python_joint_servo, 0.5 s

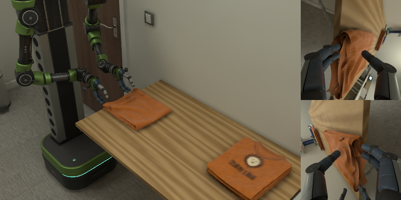R joints -72 -20 103 -94 -69 -82, 375 20 832, 78 4 -62, -62 -3 -78, 50, tips 0 -34 146, 12 33 147, -12 33 147. L joints -22 -42 113 -124 -37 -52, 382 219 832, 80 11 -59, 59 8 81, 51, tips 0 35 146, 12 -33 147, -12 -33 147. Torso joints 615. Base. Camera 1893 -1016 2109, -60 56 -58, 68 73 0
right.servo_j([-1.250, -0.351, 1.806, -1.646, -1.207, -1.435])
right.gripper.move(0.050)
right.move_thumb(0.000, -0.034, 0.146)
right.move_index(0.012, 0.033, 0.147)
right.move_middle(-0.012, 0.033, 0.147)
left.servo_j([-0.389, -0.734, 1.975, -2.169, -0.652, -0.905])
left.gripper.move(0.051)
left.move_thumb(0.000, 0.035, 0.146)
left.move_index(0.012, -0.033, 0.147)
left.move_middle(-0.012, -0.033, 0.147)
torso.move(0.615)
base.move(0.000, 0.000, 0.000)

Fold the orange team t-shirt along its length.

right.servo_j([-1.353, -0.357, 1.810, -1.670, -1.313, -1.432])
right.move_index(0.012, 0.033, 0.146)
right.move_middle(-0.012, 0.034, 0.147)
left.servo_j([-0.282, -0.813, 2.013, -2.385, -0.584, -0.697])
left.move_middle(-0.012, -0.034, 0.147)
